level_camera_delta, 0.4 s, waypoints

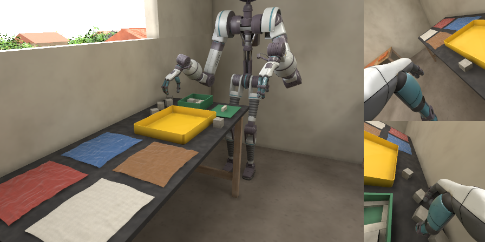R -85 450 1880, 1 100 -1, -89 1 -46, 70, tips 21 13 153, 30 103 155, 6 103 154. L 453 351 1390, 0 100 0, 53 0 85, 119, tips 21 13 152, 30 -130 154, 6 -130 154. Base. Camera 565, -1 35 94, 100 3 0

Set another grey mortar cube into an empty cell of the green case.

R473538506501514500499t500501500i500500500m500499500 L500500500 B500500500
